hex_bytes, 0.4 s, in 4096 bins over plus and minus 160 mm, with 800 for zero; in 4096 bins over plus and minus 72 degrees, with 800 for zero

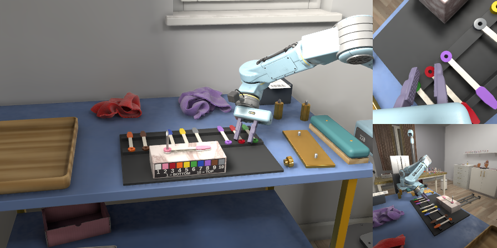R 154 513 1068, -27 75 -60, -91 0 41, 29. Camera 547, 0 41 91, 100 -1 0

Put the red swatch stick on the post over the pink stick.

800800800800800800CF5
